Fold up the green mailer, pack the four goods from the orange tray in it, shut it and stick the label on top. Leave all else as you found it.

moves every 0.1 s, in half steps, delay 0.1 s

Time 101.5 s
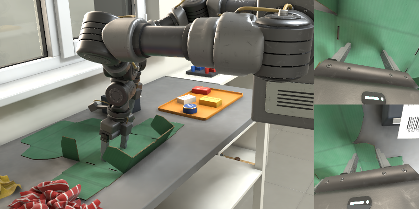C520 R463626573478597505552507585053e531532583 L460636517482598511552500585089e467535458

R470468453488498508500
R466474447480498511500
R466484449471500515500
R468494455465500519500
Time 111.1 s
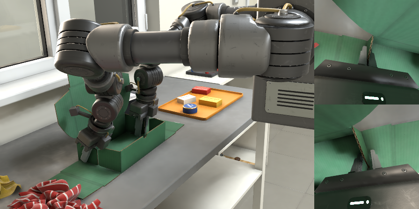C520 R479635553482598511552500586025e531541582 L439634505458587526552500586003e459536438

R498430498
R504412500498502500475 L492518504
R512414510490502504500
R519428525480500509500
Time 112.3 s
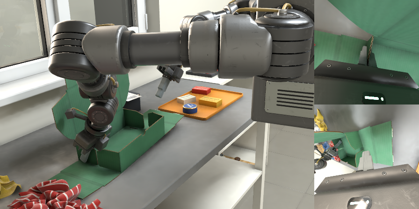C520 R497608574452576455540564565000e584540621 L439634505463586535552488585003e457536432

R534522553467500521500 L492516502526498493500
R523518539475500517500 L492516502526496493500
R500508506486500509500 L492516502526496493500
R479504473 L492516502524496493500
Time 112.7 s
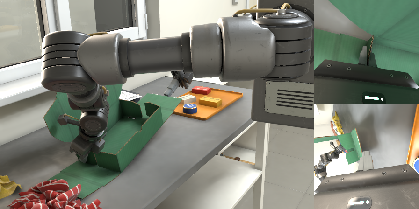C520 R504612584443557441530581550000e602548623 L438633505471583547550471582003e456539421

R460502442 L494516502520496497500
R449502424 L494516502516496499500
R445500416e440510490 L498516502
R447498418 L500516502500498500500
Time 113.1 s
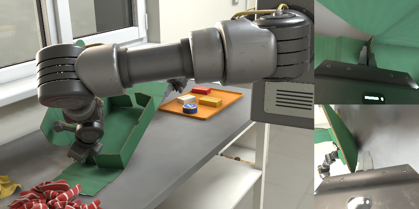C520 R495611571443556440530582549000e596551622 L437634505473577557548459578003e456544413

R462500443 L500516502488498506500
R475506461 L506516508480500511500
R473510461 L510516512479502513500e502484558
R468512457500500498520 L510516510486502511500
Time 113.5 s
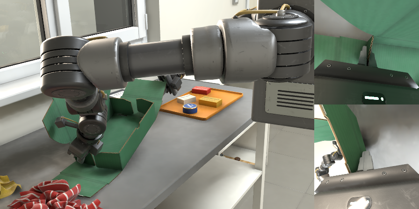C520 R490610562442556440530582549000e588552620 L436633504467582546548473583003e456541418

R469518461 L508518508492502508500
R479524473500500500540 L508518508494502506500
R492530492500500500528 L508518508488502508500
R500530508500500500529 L508518506482502511500
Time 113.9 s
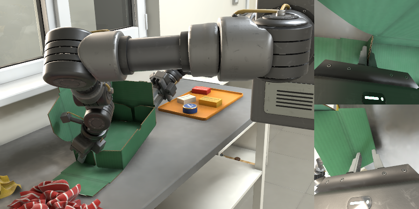C520 R485614555443556440530582549039e582555618 L437634505462584540550482585003e457538426

R506526512 L508518506477502513500
R502518506 L506518504477500515500
R489512486 L504518502484500511500
R477506467500500500500 L502518500
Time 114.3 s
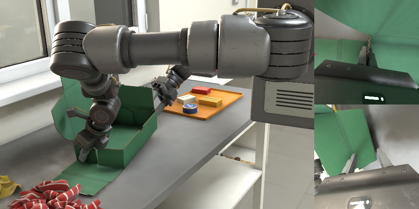C520 R487619557443557440530582549059e582557617 L437633506457585530552496585005e458536434

R472504455506500496500 L502518500496500506500
R468506453512500492507
R468510457521500487500
R477508469525500483500 L496520504
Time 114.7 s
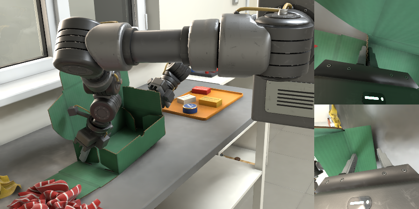C520 R483619551444561443532579553059e577558615 L438633505458587527552499586006e458535437

R481506475531500481500 L504520508
R481510473535498479493
R479514475537498477500 L511520516
R479518477537500475500e402448448
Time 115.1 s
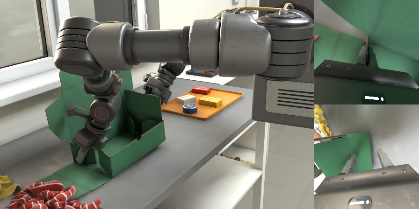C520 R483619549453577458541562567054e566551612 L436633503454586523549502587007e459536437

R477518481537500477500
R477518481535500479491
R475518481535500479500
R480524489535500479500 L519518523
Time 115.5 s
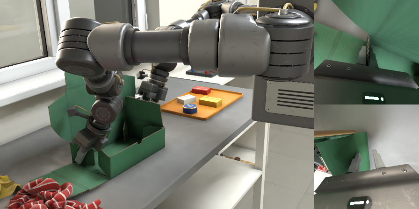C520 R483621548467592479549536579036e550541603 L435634503452585522548504588007e459536439

R482534491535500479500
R482544493535500479500
R480554497531498481497
R490506504500500498500 L492508502500500498500
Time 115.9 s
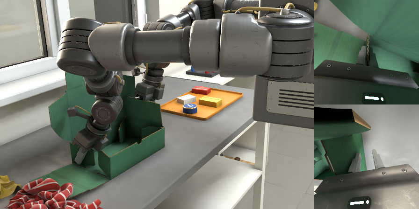C520 R483620548475597496553516583030e538534592 L435634503452585522547504588008e459536439

hold
L494508506
hold
R496506498
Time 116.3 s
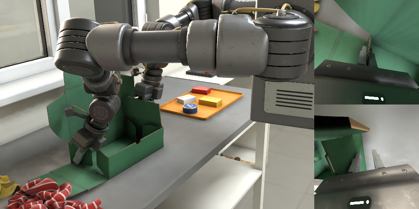C520 R482620549476597496553516583033e539534593 L434633502452586520545504589004e459536439

hold
L504508504500504502500
R498506498496500504528 L502510506
R504506496487504514500 L502516506
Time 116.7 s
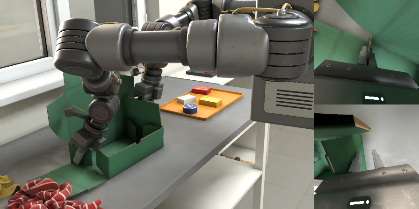C520 R482620549476597497553516583032e538534592 L434633502453586521546504589004e459536439

R510506492477508525500 L500522508
R507500486471510531500
R505496486471510533500
R504494488471510533500
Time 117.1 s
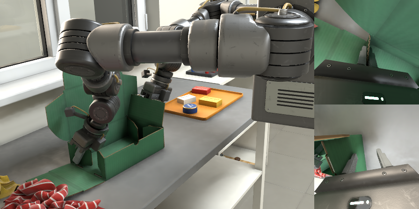C520 R485621548461591484554537576058e549540602 L433634503452585521546504589005e459536439

R508496490471510533500
R510494494471512531500
R510496498475510527500
R506500500485506515500
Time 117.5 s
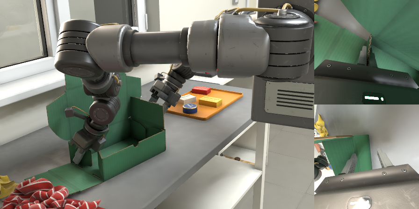C520 R487620546440575472548562562060e566551612 L433634503451585522546503589004e459537439

R500502502494502506500
hold
hold
hold
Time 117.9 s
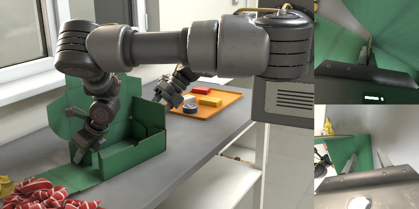C520 R488619546436571469546567558060e573556614 L434634503452585522546503589003e459537439

hold
R498502502
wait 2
R489502480492508510500
R484500459483514519500e508548488
R482502451479518523500
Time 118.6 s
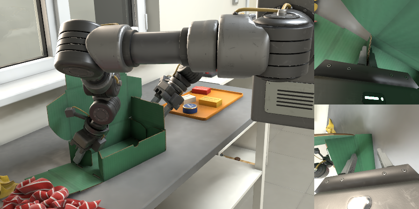C520 R487619544432567469545571554060e573557614 L434634503452585522546503589003e459537439

R480498455481516519500
R475498463492512510500
R473498469502506498506
R475504475513502486500
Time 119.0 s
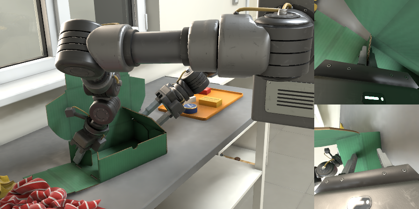C520 R485619536423557471542580543060e574568611 L434634503452585522546503589004e459537439

R479508481519500481500
R484510487523500475500
R488510492527500473491
R490512496529500471500
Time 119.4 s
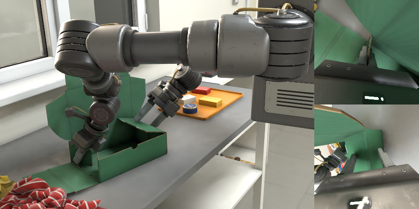C520 R482619532431570479552567553065e560561605 L434634503452585522546503589004e459537439

R492514500529500471500
R496516504527500471500
R496516504527500471500
R498516504529500471500e427450425
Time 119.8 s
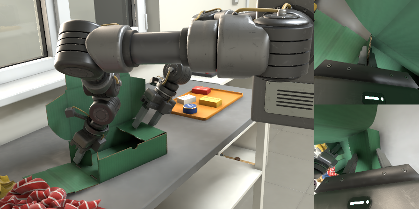C520 R481621531446584493562546564056e542550594 L434634503452585523546503589003e459537439

R498516506529500471485e433446421
R500516506529500471500e437442418
R500516506527502473500e445450418
R502518508527500473497e451456414
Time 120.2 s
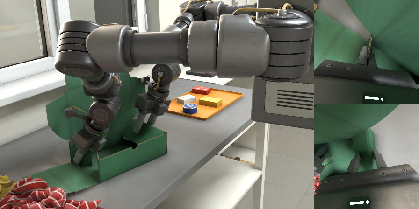C520 R481624532463592511569520570041e529539579 L434634503452585523546503589003e459537439

R502518510525500475500e459464416
R500514508517500483500e474480443
R500506506
hold
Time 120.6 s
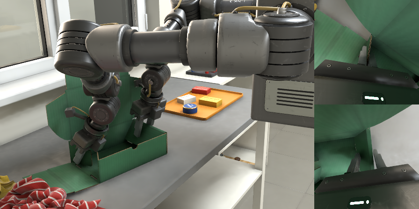C520 R482626532476594524570500571039e521532564 L434634503452585523546502589003e459536439

hold
hold
hold
R502518500498506498495e496502492
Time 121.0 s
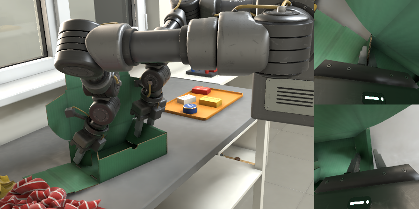C520 R482626532476594524570500571039e521532563 L434634503452585523546503589003e459536439

R508530496494512494493e493500484
R510536494494512492500
R506534500494508494500
R504532506494504494500
